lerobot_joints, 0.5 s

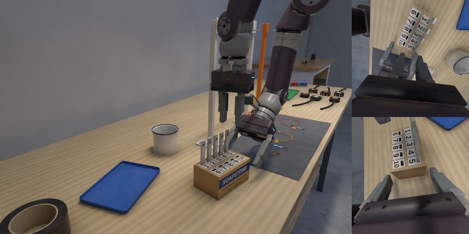R joints -5 54 60 61 106 48 8, 424 4 47, 19 73 -65, 96 -27 -2, 94. L joints -22 48 12 95 0 26 -67, 448 34 165, -2 0 -100, 100 2 -2, 29. Torso joints 857. Camera 254 601 370, 51 -80 -32, -85 -53 -2
{"right_j1.pos": -5.3, "right_j2.pos": 53.7, "right_j3.pos": 59.6, "right_j4.pos": 61.3, "right_j5.pos": 105.5, "right_j6.pos": 47.8, "right_j7.pos": 8.2, "right_grip.pos": 100, "left_j1.pos": -21.9, "left_j2.pos": 47.5, "left_j3.pos": 12.0, "left_j4.pos": 95.1, "left_j5.pos": 0.3, "left_j6.pos": 26.4, "left_j7.pos": -67.4, "left_grip.pos": 31, "t1.pos": 857.5}

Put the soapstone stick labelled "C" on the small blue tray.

{"right_j1.pos": -9.2, "right_j2.pos": 59.5, "right_j3.pos": 57.6, "right_j4.pos": 56.3, "right_j5.pos": 108.4, "right_j6.pos": 47.0, "right_j7.pos": 9.6, "right_grip.pos": 80, "left_j1.pos": -21.9, "left_j2.pos": 50.7, "left_j3.pos": 12.0, "left_j4.pos": 91.8, "left_j5.pos": -0.4, "left_j6.pos": 26.3, "left_j7.pos": -83.1, "left_grip.pos": 31, "t1.pos": 857.5}
